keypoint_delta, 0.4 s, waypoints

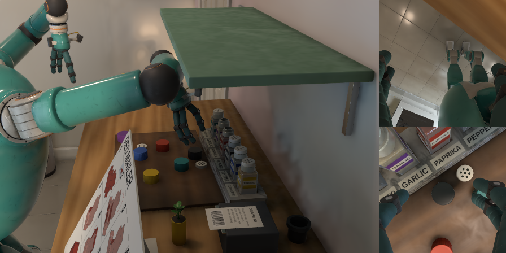R 16 526 1168, 41 89 -18, -39 0 -92, 84, tips 0 -55 145, 12 47 147, -12 47 147. L -444 422 1449, 0 100 1, 61 1 -79, 126, tips 0 75 145, 12 -74 147, -12 -74 147. Base. Camera 617, 0 40 92, 100 0 0

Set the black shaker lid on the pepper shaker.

R492520504507489472528489516t500514500i500488500m500489500 L500500500 B500500500
